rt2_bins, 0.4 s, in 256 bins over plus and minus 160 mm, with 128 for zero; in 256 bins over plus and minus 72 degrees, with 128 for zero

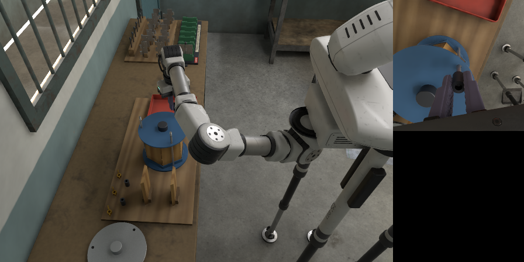R 675 -217 1042, 0 0 -100, -88 -47 0, 16. Camera 585 653 1829, 0 -68 -73, -100 -2 1

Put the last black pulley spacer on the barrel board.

0 133 140 157 128 128 128 255
